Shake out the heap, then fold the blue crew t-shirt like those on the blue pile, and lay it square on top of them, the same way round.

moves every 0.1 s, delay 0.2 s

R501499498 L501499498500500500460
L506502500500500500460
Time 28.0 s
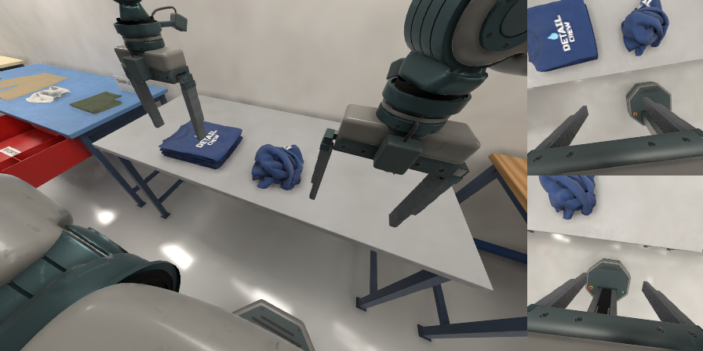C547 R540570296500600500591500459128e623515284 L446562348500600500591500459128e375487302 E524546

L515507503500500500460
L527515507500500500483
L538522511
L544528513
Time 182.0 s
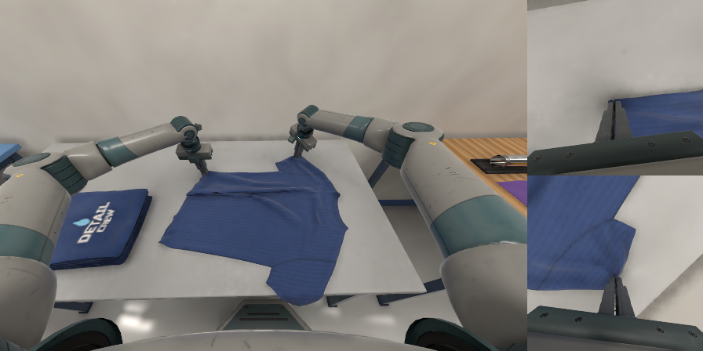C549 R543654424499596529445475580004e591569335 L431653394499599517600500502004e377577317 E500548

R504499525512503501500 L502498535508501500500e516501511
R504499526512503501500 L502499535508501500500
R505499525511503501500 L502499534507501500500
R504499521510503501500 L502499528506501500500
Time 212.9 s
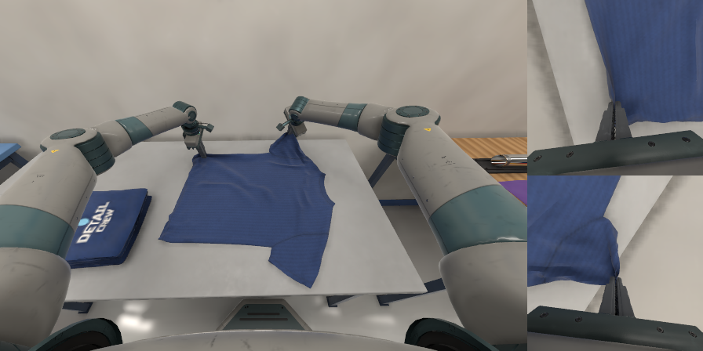C549 R535635446501579562457444571003e585560338 L424652418500598518499518402003e392569328 E500548

R500500498
hold
hold
hold
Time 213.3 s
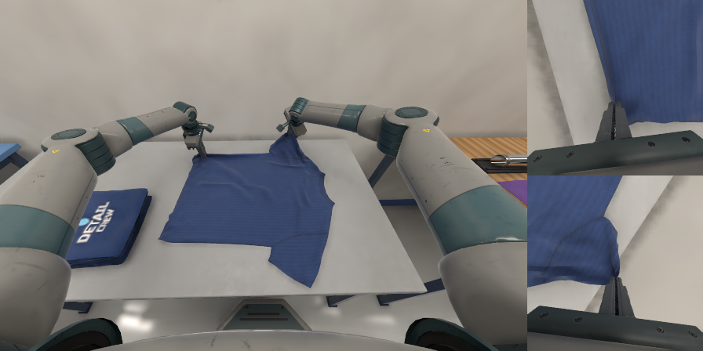C549 R535635446501579562457444571003e584561338 L425652418500598518499518402003e392569328 E500548

R501492494500501501500 L501495497
R501486489500502502500 L501492496501500499500e498495499
R501476482500503503500 L500488494503500499500
R501471475500504504500 L500485492504500499500
R501468470500505504500 L500484490504500500500
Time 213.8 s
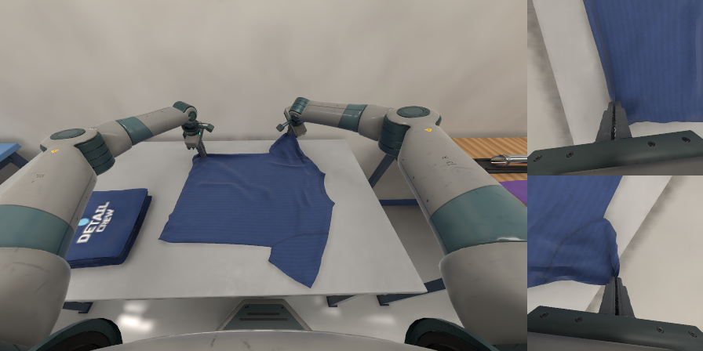C549 R535633444501579562459444572003e587559337 L425651417500598518499518402003e391568327 E500548

R501469467500505505500e523479494 L500484488504499500500
R501472464499506505500e523482493 L500486487505499500500
R501475462499507506500e522484492 L500487486505500499500
R500479459499508507500 L500489484506500499500
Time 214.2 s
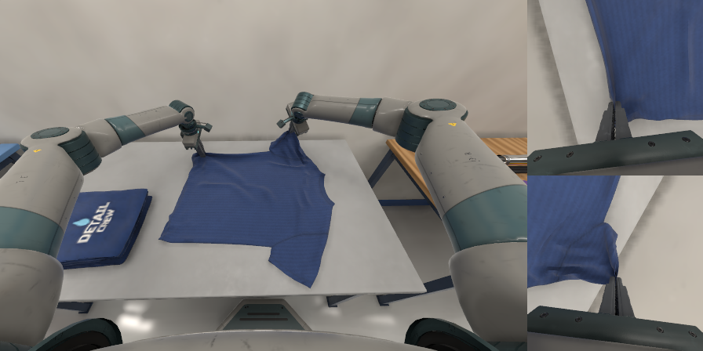C549 R535624436500578562465442573003e596552335 L425647415500597523500523403003e384565324 E500548

R500480459500509507500 L501489483506500499500
R500483458499509507500 L501490482507500500500
R500485457499509507500 L501491482507500500500
R501487456499509508500 L500493481507500500500
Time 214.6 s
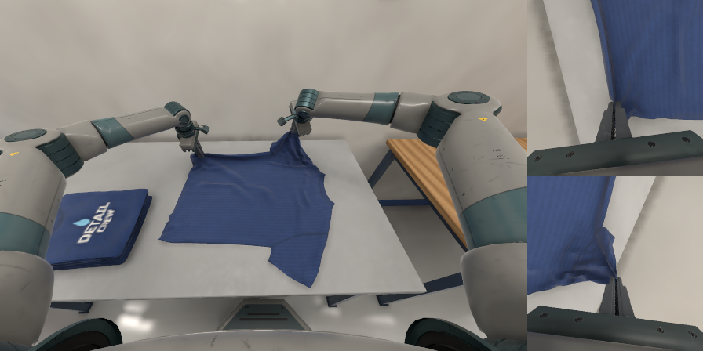C549 R535617423500578562476440576003e604549332 L424644410500596530500530404003e377564319 E500548

R501488456500510508500 L501494481506500500500
R501492455500510508500e515498492 L500495481506500500500
R501496455500510508500 L501496482507500500500
R500500455500510508500 L500498483507500500500
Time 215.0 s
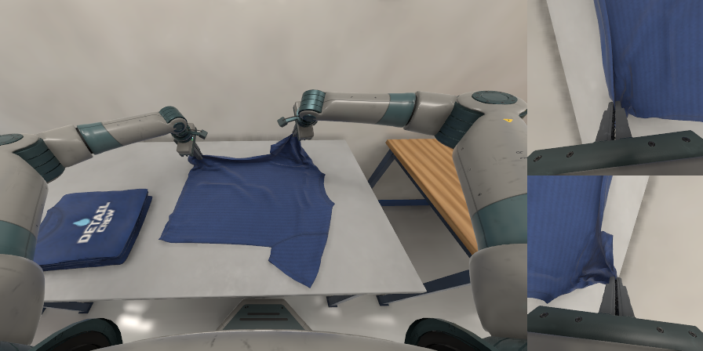C549 R535613410499579562489438578003e611548328 L425642405500593537500537407003e370564314 E500548

R500505456500510508500 L500500483508500500500
R500509456500510507500 L501502484507500500500
R501513458500510507500 L501504485508500500500
R501516458500510507500 L501505486508500500500
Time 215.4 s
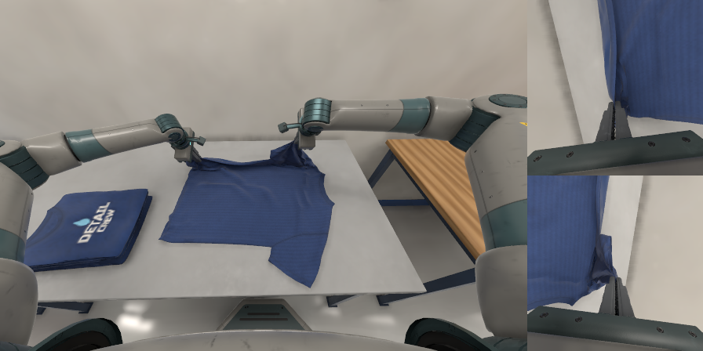C549 R535613396499578562503438578003e615550326 L424641399500590544500544410003e365565309 E500548

R500518459500510508500 L500505486508500500500
R500520460500509508500e504520496 L500506487508500500500
R500522462501509508500e504521496 L501505488508500500500
R501526464501508507500 L500506489507500500500
